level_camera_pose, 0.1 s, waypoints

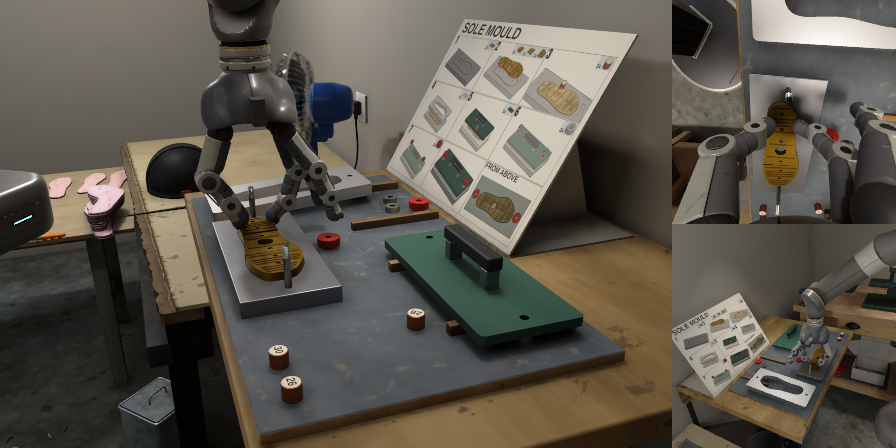R -110 267 743, -1 100 1, 95 0 32, 21, tips 0 -23 176, 30 95 176, 0 21 178, -30 95 176. Base. Camera 332, -1 36 93, 100 3 0
R472567436499600501595500532021t500500500i500500500m500500500r500500500 B500500500

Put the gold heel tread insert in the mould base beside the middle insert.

R472568436499600501595500532006t500536480i500501499m500447465r500501500 B500500499
